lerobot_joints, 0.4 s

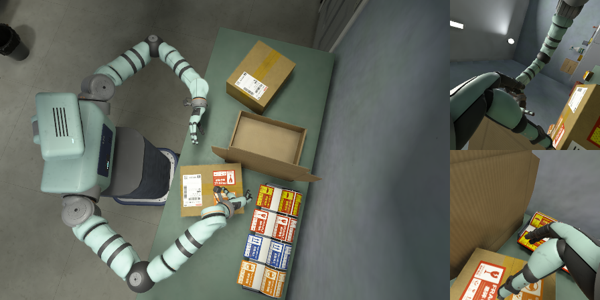R joints 94 63 -72 88 -105 65 -131, 610 -134 220, -12 55 -83, 97 -9 -21, 81, tips 13 -10 103, 18 89 104, 3 90 105. L joints 51 64 -41 109 -31 44 70, 458 73 222, 21 -81 -55, 22 58 -78, 81, tips 13 10 103, 18 -89 104, 3 -90 105. Torso joints 231. Base. Camera 574 -193 1270, -1 20 -98, 100 2 -1
{"right_j1.pos": 93.5, "right_j2.pos": 63.3, "right_j3.pos": -71.6, "right_j4.pos": 88.4, "right_j5.pos": -104.9, "right_j6.pos": 64.9, "right_j7.pos": -130.8, "right_grip.pos": 100, "right_thumb_x.pos": 12.6, "right_thumb_y.pos": -10.3, "right_thumb_z.pos": 103.3, "right_index_x.pos": 17.8, "right_index_y.pos": 89.0, "right_index_z.pos": 104.3, "right_middle_x.pos": 3.4, "right_middle_y.pos": 89.6, "right_middle_z.pos": 105.3, "left_j1.pos": 51.4, "left_j2.pos": 63.9, "left_j3.pos": -40.5, "left_j4.pos": 109.4, "left_j5.pos": -31.1, "left_j6.pos": 44.4, "left_j7.pos": 69.5, "left_grip.pos": 100, "left_thumb_x.pos": 12.7, "left_thumb_y.pos": 10.3, "left_thumb_z.pos": 103.3, "left_index_x.pos": 17.8, "left_index_y.pos": -89.0, "left_index_z.pos": 104.3, "left_middle_x.pos": 3.4, "left_middle_y.pos": -89.5, "left_middle_z.pos": 105.3, "t1.pos": 231.2, "forward.pos": 0.0, "left.pos": 0.0, "turn_left.pos": 0.0}

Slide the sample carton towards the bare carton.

{"right_j1.pos": 97.3, "right_j2.pos": 57.1, "right_j3.pos": -75.0, "right_j4.pos": 80.2, "right_j5.pos": -104.2, "right_j6.pos": 71.5, "right_j7.pos": -136.4, "right_grip.pos": 100, "right_thumb_x.pos": 12.6, "right_thumb_y.pos": -10.3, "right_thumb_z.pos": 103.3, "right_index_x.pos": 17.8, "right_index_y.pos": 89.0, "right_index_z.pos": 104.3, "right_middle_x.pos": 3.4, "right_middle_y.pos": 89.6, "right_middle_z.pos": 105.3, "left_j1.pos": 77.8, "left_j2.pos": 61.0, "left_j3.pos": -58.6, "left_j4.pos": 107.0, "left_j5.pos": -51.5, "left_j6.pos": 58.4, "left_j7.pos": 73.9, "left_grip.pos": 100, "left_thumb_x.pos": 12.7, "left_thumb_y.pos": 10.2, "left_thumb_z.pos": 103.3, "left_index_x.pos": 17.8, "left_index_y.pos": -89.0, "left_index_z.pos": 104.3, "left_middle_x.pos": 3.4, "left_middle_y.pos": -89.4, "left_middle_z.pos": 105.3, "t1.pos": 231.2, "forward.pos": 0.0, "left.pos": -0.1, "turn_left.pos": 0.0}
